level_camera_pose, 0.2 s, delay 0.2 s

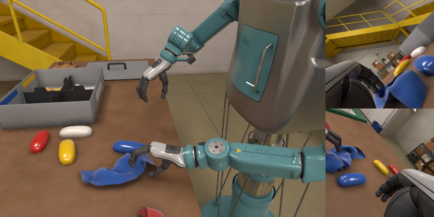R -30 357 745, 0 100 0, -92 0 -39, 52, tips 15 13 124, 21 80 126, 4 80 125. L -57 474 506, -64 77 7, 76 64 -9, 50, tips 15 -14 124, 21 -79 126, 4 -79 125. Base. Camera 510, 0 48 88, 100 0 0
R492589436500600500408500461052t500500500i500500500m500500500 L486618376436577507576564491050t500500500i500500500m500500500 B500500500

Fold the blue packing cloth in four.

Rt500501500 L481618377436577507576564491050
